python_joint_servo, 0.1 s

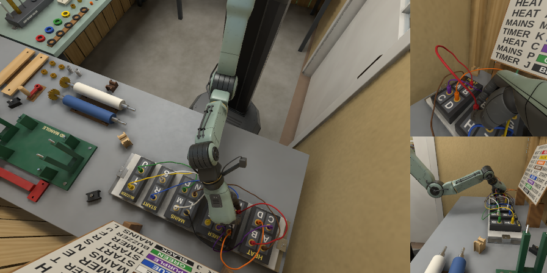R joints -16 30 84 30 -78 2, 675 330 100, -20 43 -88, 89 45 2, 1, tips 19 42 149, 21 70 151, 8 54 76, -14 51 68. Torso joints 606. Base. Camera 789 249 852, -36 -19 -91, -50 86 2
arm.servo_j([-0.287, 0.522, 1.465, 0.521, -1.361, 0.039])
arm.gripper.move(0.001)
arm.move_thumb(0.019, 0.042, 0.149)
arm.move_index(0.021, 0.070, 0.151)
arm.move_middle(0.008, 0.054, 0.076)
arm.move_ring(-0.014, 0.051, 0.068)
torso.move(0.606)
base.move(0.000, 0.000, 0.000)

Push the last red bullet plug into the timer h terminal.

arm.servo_j([-0.246, 0.522, 1.403, 0.646, -1.328, 0.022])
arm.gripper.move(0.000)
arm.move_thumb(0.020, 0.053, 0.146)
arm.move_index(0.023, 0.059, 0.148)
